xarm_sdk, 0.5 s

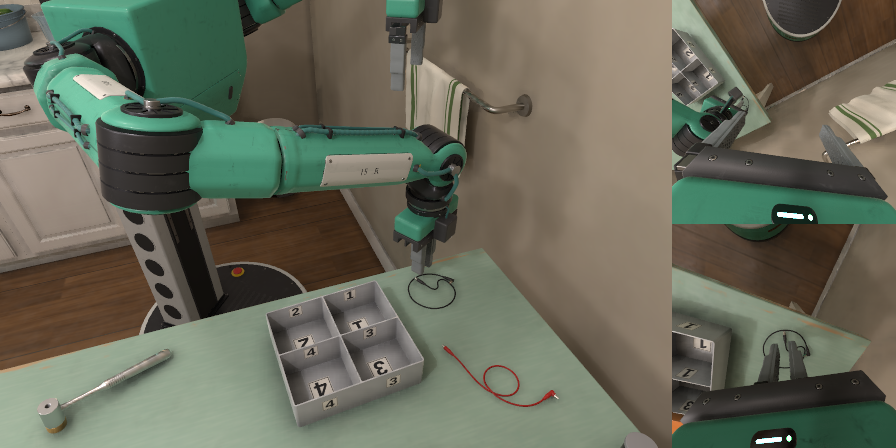R 660 -188 50, 0 0 -100, 36 93 0, 14. L 579 -27 319, 0 0 -100, 0 100 0, 110. Camera 759 -756 587, -32 72 -62, 93 37 -5
right.set_servo_cartesian([659.6, -187.7, 50.3, -179.9, -0.1, 159.2])
right.set_gripper_position(108)
left.set_servo_cartesian([578.8, -27.4, 319.0, 179.9, -0.1, -179.9])
left.set_gripper_position(850)

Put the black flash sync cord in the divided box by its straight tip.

right.set_servo_cartesian([659.1, -187.0, 32.9, -179.9, -0.2, 154.9])
left.set_servo_cartesian([578.6, -27.4, 319.1, 180.0, -0.1, -179.9])
